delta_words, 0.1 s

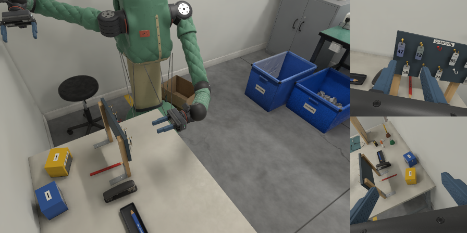R -678 465 973, 24 53 -81, -96 2 -27, 110. L -71 745 700, -89 1 -46, -46 2 89, 43. Base. Camera 985, 1 70 72, 100 -1 0

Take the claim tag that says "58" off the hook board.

R right 0 tipaway 0 L left 34 down 35 near 12 tipnear 2 ccw 2 tipleft 4 close 9 B500500500
